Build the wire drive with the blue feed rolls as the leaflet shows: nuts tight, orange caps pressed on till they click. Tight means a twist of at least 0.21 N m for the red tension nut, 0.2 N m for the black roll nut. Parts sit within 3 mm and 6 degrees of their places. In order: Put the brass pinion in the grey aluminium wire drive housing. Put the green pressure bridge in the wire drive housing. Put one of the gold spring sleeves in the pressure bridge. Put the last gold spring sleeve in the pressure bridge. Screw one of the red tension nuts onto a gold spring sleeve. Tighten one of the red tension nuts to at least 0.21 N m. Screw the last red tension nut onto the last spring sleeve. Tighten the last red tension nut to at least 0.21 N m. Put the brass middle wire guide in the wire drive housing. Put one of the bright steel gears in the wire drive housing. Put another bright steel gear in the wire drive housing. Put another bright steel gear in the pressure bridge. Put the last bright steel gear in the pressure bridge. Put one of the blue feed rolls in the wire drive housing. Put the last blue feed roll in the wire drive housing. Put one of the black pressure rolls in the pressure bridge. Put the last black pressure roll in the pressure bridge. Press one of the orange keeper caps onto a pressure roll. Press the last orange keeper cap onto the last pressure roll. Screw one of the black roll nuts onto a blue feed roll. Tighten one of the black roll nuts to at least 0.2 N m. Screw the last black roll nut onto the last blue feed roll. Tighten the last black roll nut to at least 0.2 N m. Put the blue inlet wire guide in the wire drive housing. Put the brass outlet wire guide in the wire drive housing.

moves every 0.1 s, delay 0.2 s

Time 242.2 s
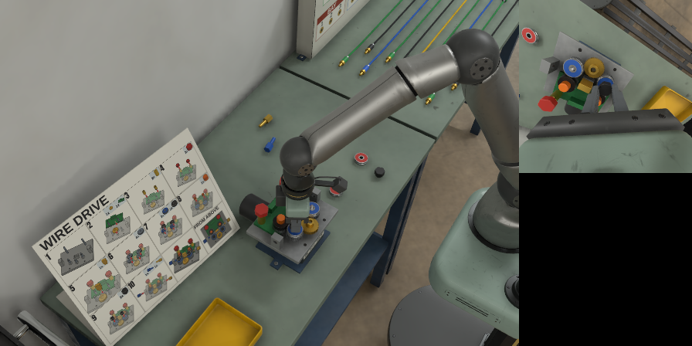C551 R516776433500600500491500400023e593676456

R500500500501558500500
R500500500501558500500
R500500500500558500500
R500500500500559500500
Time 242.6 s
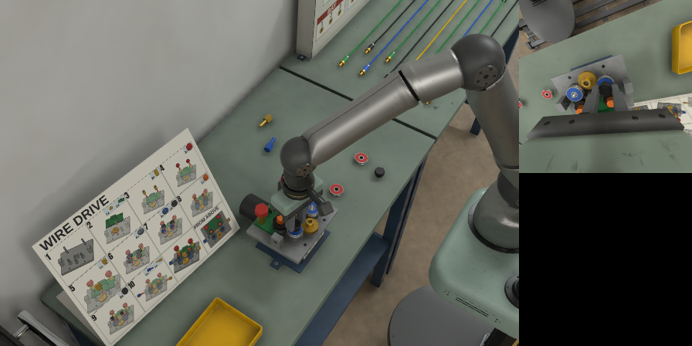C551 R516776433500600500418500443023e594675451

R500500500500559500500
R500500500500558500500e502499485
R500500500500558500500
R500500500500558500500
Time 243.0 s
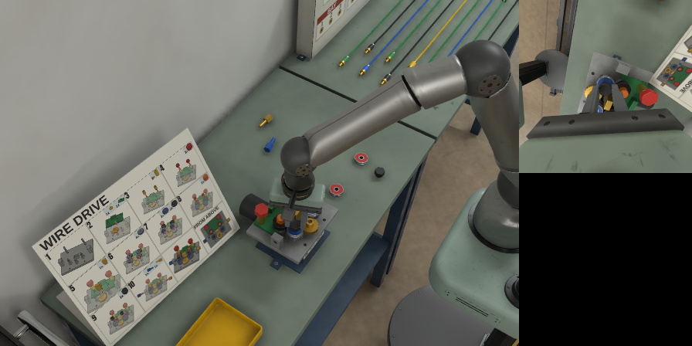C551 R516776433500600500404500529023e594674446

R500500500500558500500
R500500500500558500500
R500500500500558499500
R500500500500559499500
